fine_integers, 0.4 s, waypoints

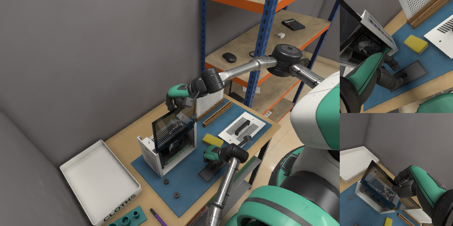R 500 42 370, 14 9 -99, 97 17 15, 0, tips 16 42 123, 21 56 124, 5 53 126, -13 49 121, -27 53 109. L 357 -38 70, 0 0 -100, -100 4 0, 29, tips 15 -25 124, 24 -69 125, 6 -69 126, -10 -40 66, -21 -39 60. Base. Camera 67 414 957, 54 -43 -72, -69 -71 -10
50022,4242,37012,19759,23680,2487,0,1570,4221,12278,2132,5633,12433,485,5266,12573,-1285,4949,12072,-2716,5339,10923,35729,-3770,7033,21747,-22652,-53,2913,1507,-2472,12400,2379,-6897,12520,649,-6873,12551,-983,-3998,6615,-2147,-3913,5986,0,0,0

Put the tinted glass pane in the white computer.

49947,5587,29246,19292,23470,1582,0,1258,7224,10576,1951,3580,11389,485,3967,11774,-1085,4349,11772,-2705,5337,10924,35704,-3783,7044,21749,-22654,-49,2923,1480,-2523,12423,2383,-6902,12518,649,-6954,12518,-922,-4008,6611,-2116,-3944,6012,2,16,3
